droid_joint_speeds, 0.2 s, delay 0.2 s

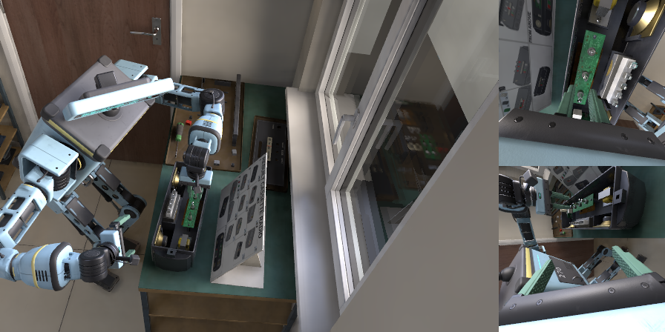R joints 108 89 -66 110 149 -80 -3, 394 -327 232, -5 85 -52, 37 -47 -80, 108. L joints 129 8 -86 89 -84 94 6, 486 -29 150, 1 0 -100, -97 -26 0, 26. Torso joints 335. Base. Camera 877 -946 1461, -15 65 -75, 92 36 13

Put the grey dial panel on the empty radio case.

[0.00, 0.00, 0.00, 0.00, 0.00, 0.00, -0.01, 0.02, -0.07, 0.67, 0.04, 0.48, 0.00, 0.06, -0.20, 0.72, 0.000, 0.000, 0.000, 0.00]
